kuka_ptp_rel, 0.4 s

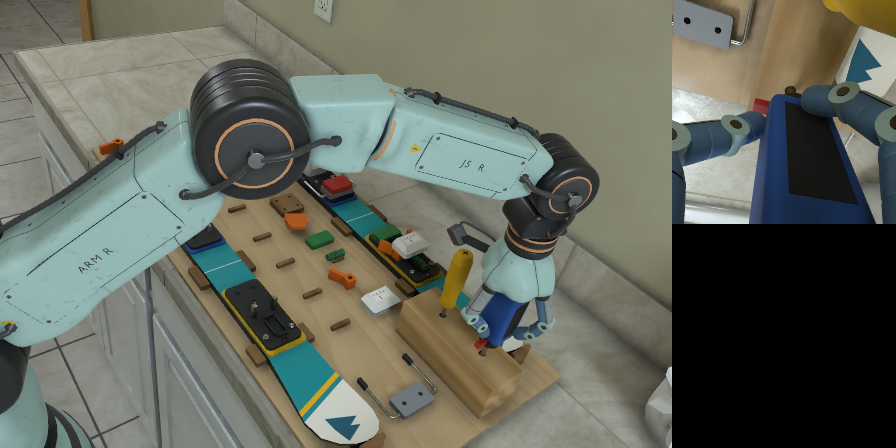R joints 24 35 64 3 71 -11, 560 -243 152, 4 -2 -100, 97 -22 4, 40, tips 0 -21 142, 33 2 144, -18 25 144. Torso joints 279. Base. Camera -21 -519 750, 53 58 -62, 80 -59 13

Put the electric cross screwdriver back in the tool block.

PTP_REL {A1 0.04, A2 -0.14, A3 0.22, A4 0.03, A5 -0.10, A6 -0.05}
GRIP(75.7)
SET_thumb({thumb_x 0.0, thumb_y -23.4, thumb_z 4.2})
SET_index({index_x 12.1, index_y 18.9, index_z 2.1})
SET_middle({middle_x -19.4, middle_y 0.7, middle_z 2.6})
